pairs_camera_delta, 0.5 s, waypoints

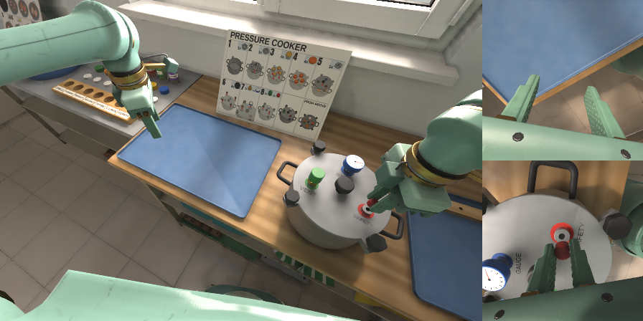R 279 85 390, -1 58 81, -19 79 -58, 18. L -222 -92 489, 1 58 82, 31 78 -55, 56. Base. Head 8 54. Camera 1315, 0 -59 -81

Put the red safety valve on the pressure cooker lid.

R: position x=+4 y=+10 z=+14 rotation rx=+0.0 ry=+0.0 rz=+0.0 grip=-18 | L: position x=+0 y=+0 z=+0 | base forward=+0 left=+0 turn_left=+0.0
